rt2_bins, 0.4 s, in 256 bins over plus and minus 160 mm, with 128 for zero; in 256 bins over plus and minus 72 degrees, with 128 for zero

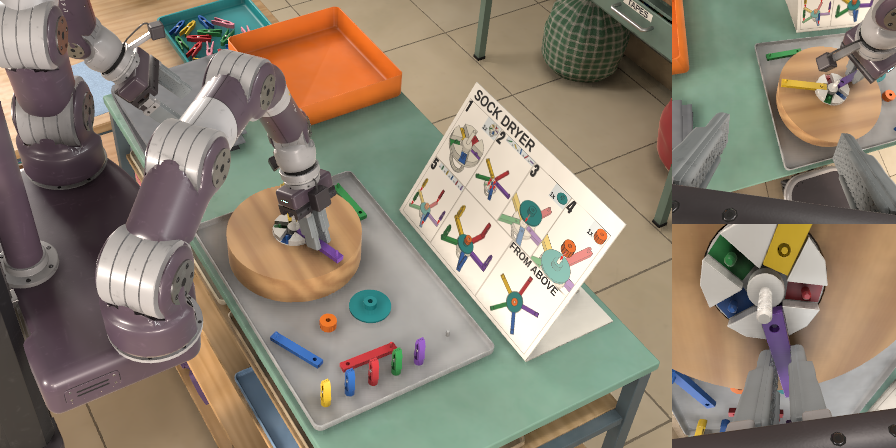R 440 50 946, 8 -29 -95, 96 29 -1, 15. L 296 288 1132, 63 -27 -73, -39 -92 0, 94. Base. Camera -159 -1072 2247, 35 62 -71, 87 -49 1

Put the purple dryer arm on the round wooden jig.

0 128 128 125 128 128 128 255 128 128 128 128 128 128 0 128 128 128
